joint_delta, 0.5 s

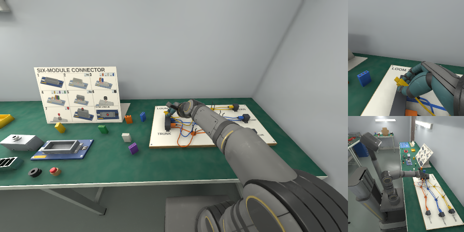R joints -11 -9 2 118 30 22 18, 485 172 82, 17 62 -77, 97 -23 2, 11, tips 13 28 104, 17 52 105, 4 51 105. Torso joints 275. Base. Camera 23 156 475, 75 -2 -66, -3 -100 0

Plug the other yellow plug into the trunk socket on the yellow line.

R518577409413537591356489t502519492i500488496m500493496
